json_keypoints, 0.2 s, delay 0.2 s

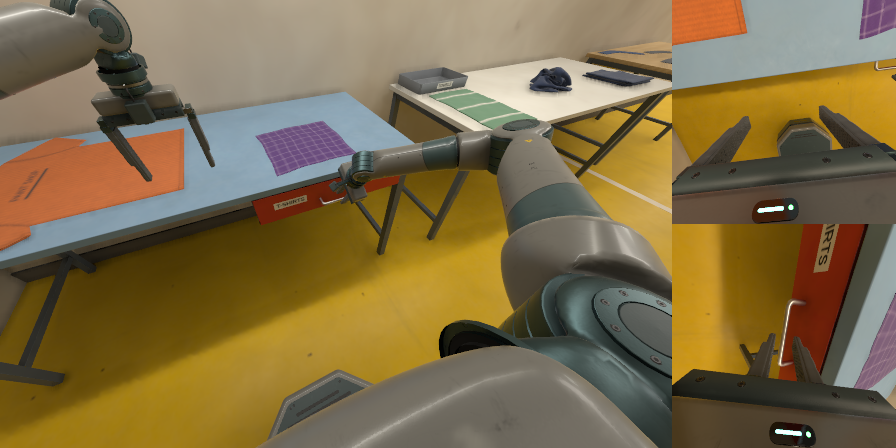R 717 -336 740, 53 -1 -85, 85 -1 53, 32. L 703 111 1008, 0 0 -100, 0 -100 0, 128. Base. Head -25 48. Camera 127 -35 1320, 60 -28 -75, -42 -91 0
{"right": {"points": [653.3, -334.7, 841.7, 694.6, -335.5, 726.1, 738.7, -335.8, 753.5]}, "left": {"points": [702.7, 110.9, 1128.3, 702.5, 37.1, 1008.1, 702.5, 185.1, 1008.4]}, "base": [0.0, 0.0, 0.000], "head": [-0.436, 0.839]}

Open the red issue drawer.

{"right": {"points": [673.8, -334.4, 808.1, 715.4, -335.2, 692.6, 759.4, -335.5, 720.1]}, "left": {"points": [702.8, 110.8, 1128.3, 702.4, 37.1, 1008.1, 702.4, 185.1, 1008.5]}, "base": [0.1, 0.0, 0.000]}
